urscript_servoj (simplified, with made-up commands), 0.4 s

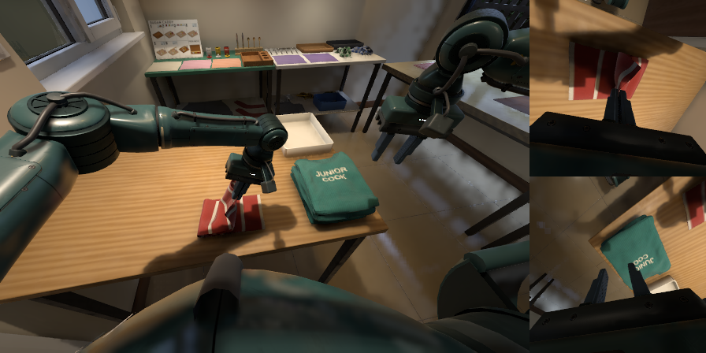R joints 130 75 -115 121 -79 93 -115, 375 -331 1051, 9 -1 -100, 35 94 2, 36. L joints 94 -3 -108 76 93 -98 77, 444 5 905, 1 42 -91, 2 91 42, 2. Torso joints 388. Base. Head -10 46. Camera 108 -14 1316, 68 -12 -72, -17 -99 0
right: servoj([2.2614, 1.3096, -2.0055, 2.1056, -1.3706, 1.6300, -2.0158])
right: rq_move(171)
left: servoj([1.6386, -0.0533, -1.8872, 1.3243, 1.6170, -1.7022, 1.3363])
left: rq_move(250)
set_torso([0.388])
set_base([0.000, 0.000, 0.0000])
set_head([-0.1734, 0.8045])

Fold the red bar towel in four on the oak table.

left: servoj([1.5254, -0.2255, -1.9370, 1.0899, 1.5697, -1.6975, 1.3016])
left: rq_move(251)
